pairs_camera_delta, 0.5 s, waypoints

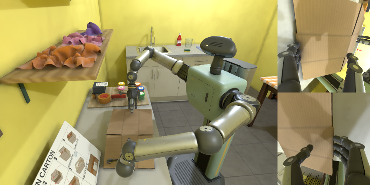R -47 120 1130, 0 98 18, 2 -18 98, 55, tips 0 -39 145, 23 33 146, 0 33 146, -23 33 146. L -52 337 846, 0 19 98, -1 -98 19, 126, tips 0 76 145, 23 -73 147, 0 -73 147, -23 -74 146. Base. Camera 786, -1 -87 -50

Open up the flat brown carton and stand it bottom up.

R: position x=-2 y=-21 z=-66 rotation rx=-8.4 ry=-0.4 rz=+0.2 grip=-3 thumb thumb_x=+0 thumb_y=+0 thumb_z=+0 index index_x=+0 index_y=-4 index_z=+0 middle middle_x=+0 middle_y=-2 middle_z=+1 ring ring_x=+0 ring_y=-4 ring_z=+0 | L: position x=-1 y=-2 z=-13 rotation rx=+20.5 ry=+0.4 rz=+0.0 grip=-7 thumb thumb_x=+0 thumb_y=+0 thumb_z=+0 index index_x=+0 index_y=+10 index_z=+4 middle middle_x=+0 middle_y=+11 middle_z=+4 ring ring_x=+0 ring_y=+16 ring_z=+5 | base forward=+0 left=+0 turn_left=+0.0
